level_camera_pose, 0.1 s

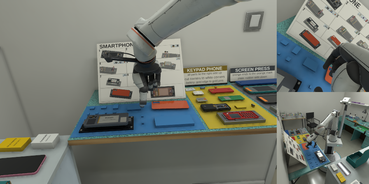R -4 313 649, 0 100 -1, 2 1 100, 37, tips 21 26 165, 22 107 167, 9 62 106, -14 57 93, -31 55 85. Camera 378, -2 39 92, 100 6 0
R499578412500600499502501600037t500500500i500500500m500500500r500500500l500500500

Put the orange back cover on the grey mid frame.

R511579418501600500504500600037i500500499r500500499
